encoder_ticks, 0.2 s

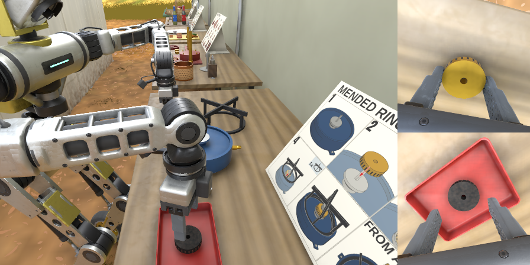R joints 91 40 -89 69 -90 91 -148, 551 -279 77, 0 0 -100, 6 100 0, 66. L joints 97 59 -105 128 -93 80 -94, 342 213 36, 0 0 -100, -30 95 0, 55. Torso joints 324. Base. Camera 644 -583 458, -19 84 -51, 98 22 -1
3079,2508,1030,2835,1026,3085,368,66,3153,2724,848,3499,994,2964,974,55,324,0,0,2048

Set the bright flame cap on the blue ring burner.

3079,2508,1030,2835,1026,3085,367,66,3186,2647,893,3439,1063,3003,985,45,324,0,0,2048
